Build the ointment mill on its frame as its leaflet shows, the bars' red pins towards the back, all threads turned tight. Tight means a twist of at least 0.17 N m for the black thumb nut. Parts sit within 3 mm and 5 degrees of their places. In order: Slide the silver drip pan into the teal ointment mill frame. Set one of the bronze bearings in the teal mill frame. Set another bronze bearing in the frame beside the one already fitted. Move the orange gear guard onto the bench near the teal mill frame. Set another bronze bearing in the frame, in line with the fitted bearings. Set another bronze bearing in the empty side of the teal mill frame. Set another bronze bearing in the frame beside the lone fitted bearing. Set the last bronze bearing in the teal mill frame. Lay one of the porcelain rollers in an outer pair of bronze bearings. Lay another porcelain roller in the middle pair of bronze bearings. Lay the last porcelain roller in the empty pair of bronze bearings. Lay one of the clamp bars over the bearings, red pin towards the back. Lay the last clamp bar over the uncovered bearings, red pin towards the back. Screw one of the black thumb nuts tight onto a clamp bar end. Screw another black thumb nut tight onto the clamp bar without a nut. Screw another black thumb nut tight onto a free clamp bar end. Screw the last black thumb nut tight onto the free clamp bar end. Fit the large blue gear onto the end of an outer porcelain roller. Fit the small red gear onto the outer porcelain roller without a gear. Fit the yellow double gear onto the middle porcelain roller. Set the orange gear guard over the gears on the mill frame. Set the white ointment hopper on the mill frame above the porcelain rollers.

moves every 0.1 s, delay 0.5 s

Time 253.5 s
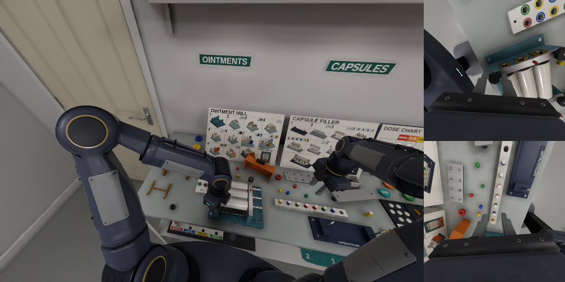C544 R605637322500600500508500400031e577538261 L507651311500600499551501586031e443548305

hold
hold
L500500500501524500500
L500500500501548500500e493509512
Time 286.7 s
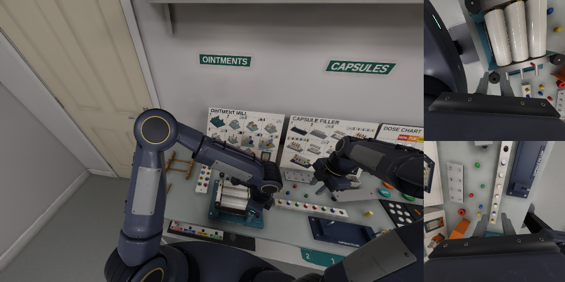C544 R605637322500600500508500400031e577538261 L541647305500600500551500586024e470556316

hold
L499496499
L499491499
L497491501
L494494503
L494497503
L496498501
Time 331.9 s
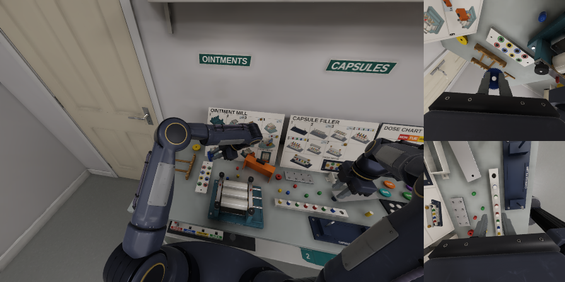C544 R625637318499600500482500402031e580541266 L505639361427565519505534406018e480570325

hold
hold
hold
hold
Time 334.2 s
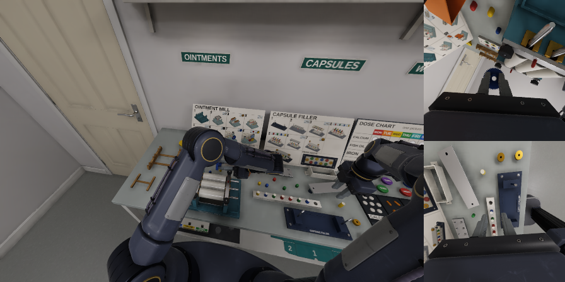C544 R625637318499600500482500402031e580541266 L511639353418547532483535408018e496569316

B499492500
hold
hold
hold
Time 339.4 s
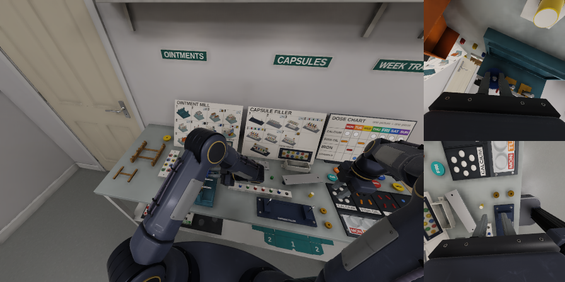C544 R625637318499600500482500402031e580541266 L499657355418548533483534408018e497571317

hold
hold
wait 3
L508500498
L517497496500499500511
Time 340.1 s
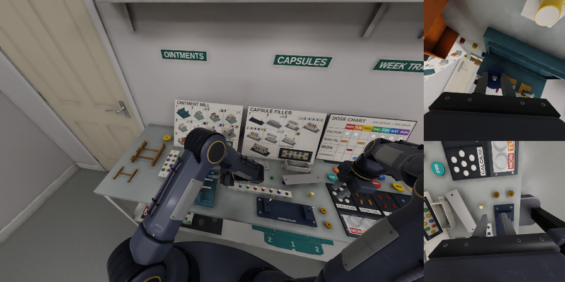C544 R625637318499600500482500402031e580541266 L499657355418547533483534408028e497571317

L517483497500497499500
L512471500499494495500
L513477504499484485500
L517491508500474476500
L521500512503468471500
L523503514507466469500e477505518
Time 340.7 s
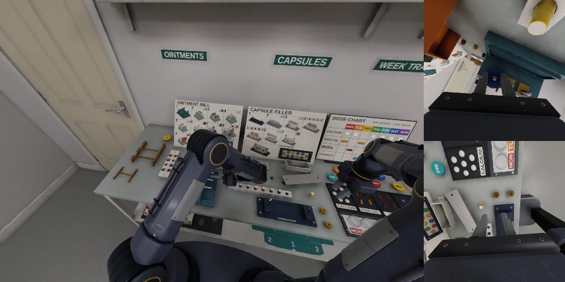C544 R625637318499600500482500402031e580541266 L504656354418547532484534407028e500572315

L524502515511466470500e477500514
L525501517514465472500
L525502519518466474500
L525501521522465476500
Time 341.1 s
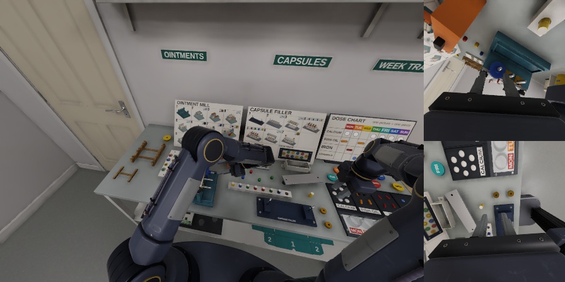C544 R625637318499600500482500402031e580541266 L510648356424564513512534407039e495570317

L523499522525466480500
L522499524527466483500
L521500524529466486500
L518502522528468490500
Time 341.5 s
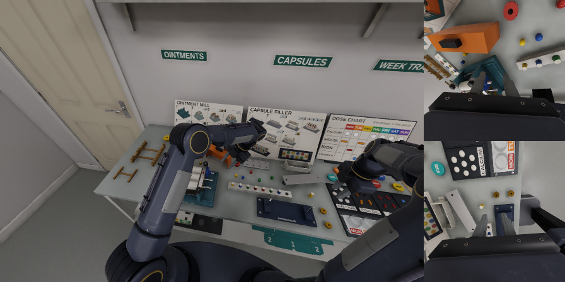C544 R625637318499600500482500402031e580541266 L521650363459591494570527434039e486570322

L513509518524475494500
L508519513518482498500
L504531507511489499500
L501536502505495500500e518520505
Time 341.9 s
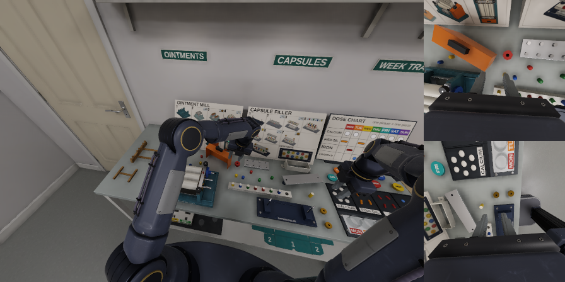C544 R625637318499600500482500402031e580541266 L533650375488597520599513495039e484562316

L498529500
L498519499
L498509499
L499502499
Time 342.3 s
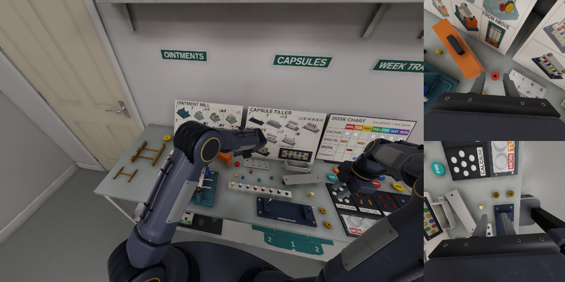C544 R625637318499600500482500402031e580541266 L539656382484588545595501531039e498566312

hold
hold
hold
L499501499
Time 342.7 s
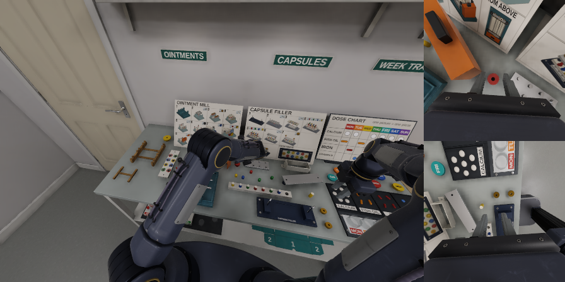C544 R625637318499600500482500402031e580541266 L539667382483587547594501534039e500570313

L499504499
L498508499
L498511499500500499500
L498509499
L498505499
L499502499501500500500
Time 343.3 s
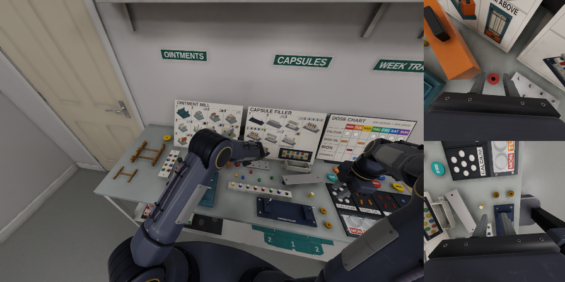C544 R625637318499600500482500402031e580541266 L539668382483587547594501534039e501571314

L499500499
hold
L499499499500500500461
hold
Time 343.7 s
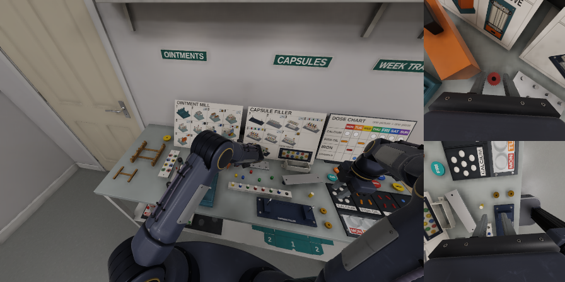C544 R625637318499600500482500402031e580541266 L538672382483587547594500534039e502572314

hold
hold
hold
hold
hold
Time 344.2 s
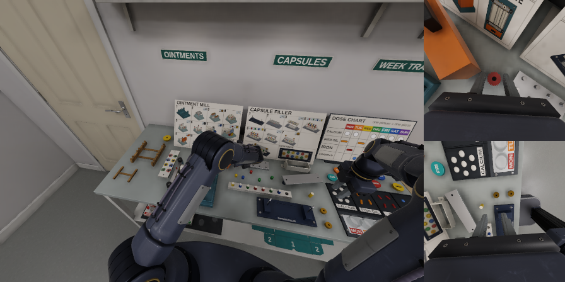C544 R625637318499600500482500402031e580541266 L538673382483586547594500534039e502573314

hold
L499490499
L499478499
L498463498499501500500
L497453495497503500500
L495454488492509500500
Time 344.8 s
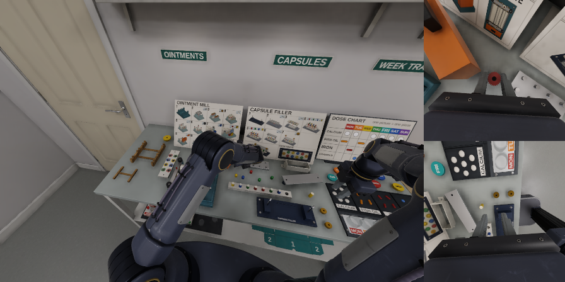C544 R625637318499600500482500402031e580541266 L538673382483586547594500534028e502573314

L492464481486515502500
L487475473479523505500
L483486466474529507500
L480493461471533512500
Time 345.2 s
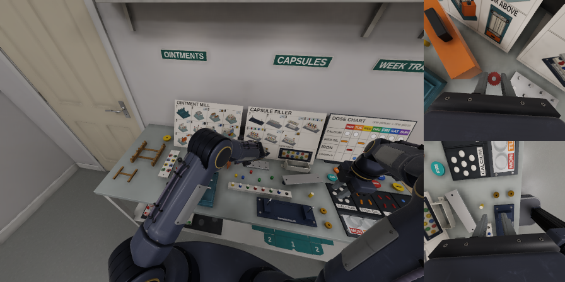C544 R625637318499600500482500402031e580541266 L538661382484587547595500532028e496565311

L478496459472535516500
L476499458474536520500
L475501460476535523500
L474503462480535527500e520513503
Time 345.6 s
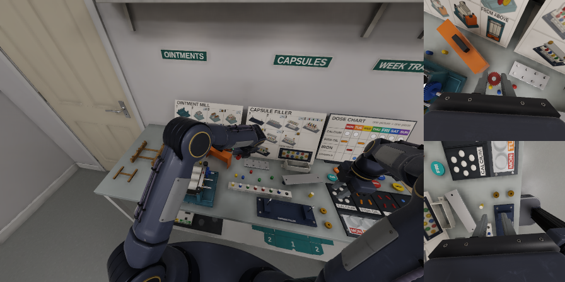C544 R625637318499600500482500402031e580541266 L535648374489594532599508511028e485559313

L474504464484536530500
L473505466488536532500
L475506469492535532500
L477510471496533531500
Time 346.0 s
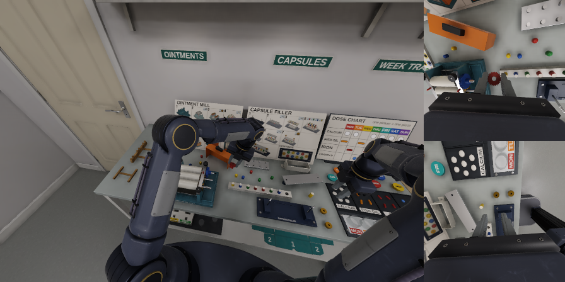C544 R625637318499600500482500402031e580541266 L526646357475597500586522454028e480560317

L481513477500528526500
L488519486501518517500
L495523494501508507500
L498516498
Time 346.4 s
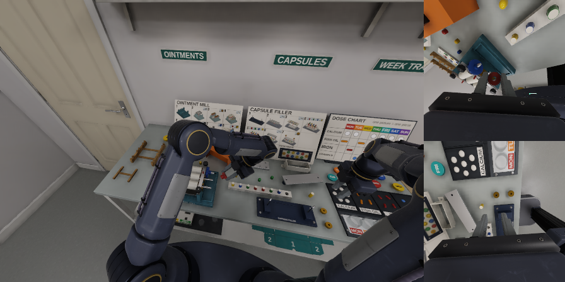C544 R625637318499600500482500402031e580541266 L514648340432573505528533410028e493564313

L499505499
hold
hold
hold
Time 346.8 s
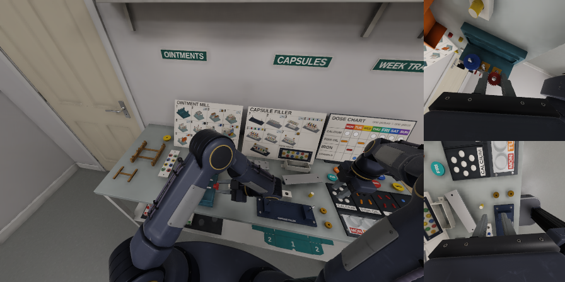C544 R625637318499600500482500402031e580541266 L508653332418548531485534407028e502568310

L497499500
L496499500
L494499501
L493499501
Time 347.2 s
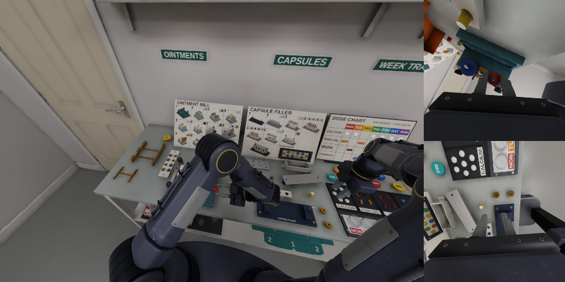C544 R625637318499600500482500402031e580541266 L508658332418547532483534408028e505570310

L493499500
L494499500
L494500500
L493500500
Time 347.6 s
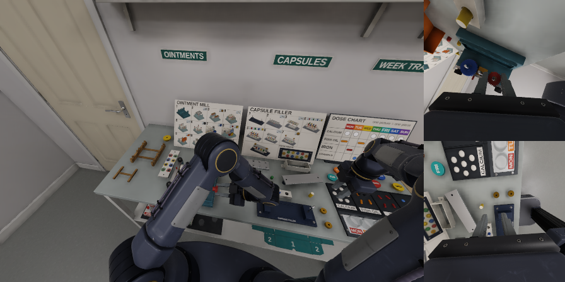C544 R625637318499600500482500402031e580541266 L507658332418547532483534408028e504570310

L493499500
L493499500e495500505
L493500500
L493500500
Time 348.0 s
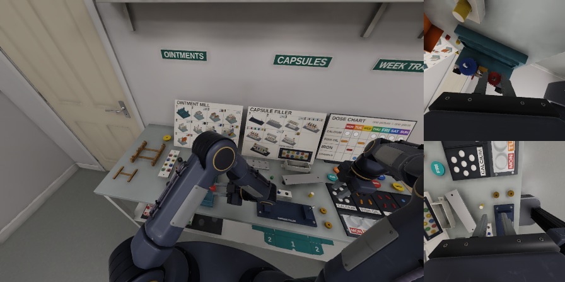C544 R625637318499600500482500402031e580541266 L504657333418547532483534408028e503569310

L494499500
L494499501
L493500501
L493500500
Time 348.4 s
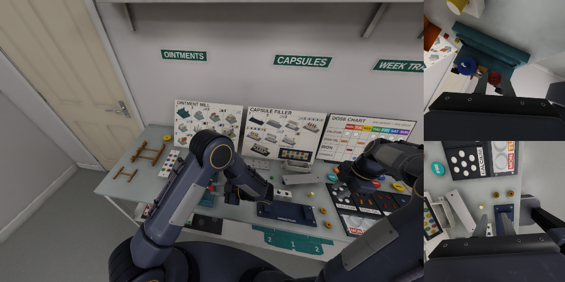C544 R625637318499600500482500402031e580541266 L501658333418547532483534408028e501569312

L493499500
L494499500
L494500500
L494500500
